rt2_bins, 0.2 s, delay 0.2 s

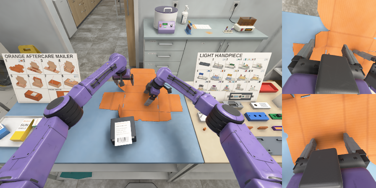R 631 -34 19, 0 43 -90, 100 1 0, 93. L 715 107 73, 27 -6 -96, -6 -100 4, 94. Base. Head 0 49. Camera 123 1 630, 66 0 -75, 0 -100 0

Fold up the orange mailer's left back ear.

0 128 128 128 128 128 128 0 127 114 125 123 122 127 0 128 128 128 128 128
